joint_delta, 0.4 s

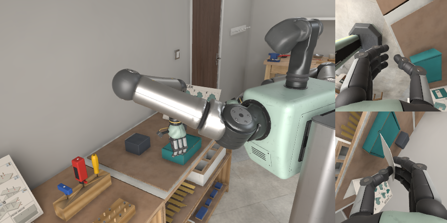R joints 98 64 -112 128 -21 -17 68, 552 -109 1079, 56 59 -58, 4 68 73, 0, tips 0 -3 141, 23 12 146, 0 9 144, -23 11 147. L joints 120 47 -122 127 -71 10 -15, 424 232 1034, -1 1 -100, 100 -3 -1, 11, tips 0 15 145, 23 -14 147, 0 -14 147, -23 -14 147. Torso joints 803. Base. Camera -399 704 1654, 81 -43 -40, -48 -88 -3

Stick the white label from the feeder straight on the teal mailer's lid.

Rt500516489i500500500m500480490r500500500 L500500500500500500500501t500500500i500500500m500500500r500500500 B495559380
